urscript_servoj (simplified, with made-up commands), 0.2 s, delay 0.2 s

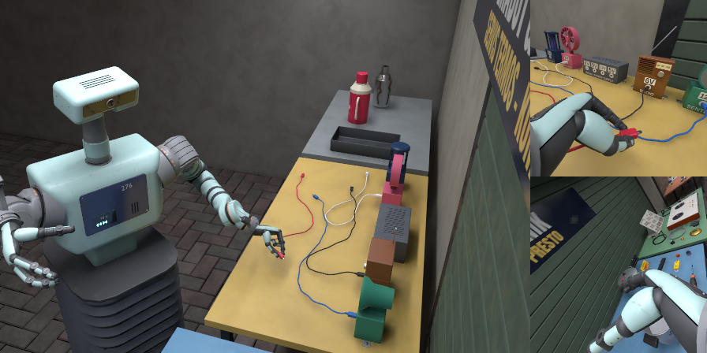R joints 20 109 18 129 -121 52 -40, 454 -253 530, 63 77 -12, 72 -63 -27, 81, tips 13 -10 103, 18 89 104, 3 90 105. L joints -39 36 5 139 0 -65 147, 292 425 77, 76 -13 -63, -16 -99 1, 4, tips 13 -25 104, 14 -45 106, 6 -38 53. Torso joints 283. Base. Camera 1150 -420 1033, -65 58 -49, 67 75 1
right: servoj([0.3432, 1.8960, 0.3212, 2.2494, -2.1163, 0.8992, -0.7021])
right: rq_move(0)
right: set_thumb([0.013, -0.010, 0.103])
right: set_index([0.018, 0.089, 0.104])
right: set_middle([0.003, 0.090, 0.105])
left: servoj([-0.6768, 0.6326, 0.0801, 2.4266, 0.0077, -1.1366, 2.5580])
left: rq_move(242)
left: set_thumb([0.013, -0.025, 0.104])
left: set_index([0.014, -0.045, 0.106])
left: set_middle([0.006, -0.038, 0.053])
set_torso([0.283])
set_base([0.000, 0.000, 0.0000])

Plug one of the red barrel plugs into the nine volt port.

right: servoj([0.3422, 1.8974, 0.3196, 2.2497, -2.1173, 0.8969, -0.6993])
left: servoj([-0.6467, 0.6699, 0.3301, 2.2745, 0.2127, -1.1743, 2.5702])
left: rq_move(255)
left: set_thumb([0.016, -0.044, 0.097])
left: set_index([0.018, -0.026, 0.096])
left: set_middle([0.006, -0.037, 0.053])
set_base([0.000, 0.000, 0.0001])
